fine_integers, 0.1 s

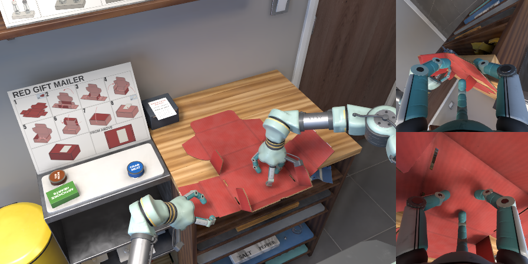R 588 -43 17, 1 1 -100, -1 100 1, 52, tips 0 -35 146, 31 17 146, -28 17 147. L 522 235 47, 15 -74 -65, 15 67 -73, 50, tips 0 33 147, 29 -17 146, -29 -16 147. Base. Camera -40 496 981, 66 -29 -69, -41 -91 -1
58805,-4265,1748,-189,31327,102,5232,0,-3455,14644,3052,1741,14625,-2804,1702,14674,52167,23469,4676,1145,26871,-11926,5034,0,3347,14654,2852,-1671,14633,-2879,-1609,14664,0,0,0

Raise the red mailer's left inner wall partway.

58548,-4254,378,-211,31428,-39,6699,0,-3594,14684,4126,2709,14932,-3404,1802,14874,52279,22085,9225,1159,26880,-11944,5047,0,3407,14634,2902,-1632,14626,-2954,-1629,14747,6,0,0
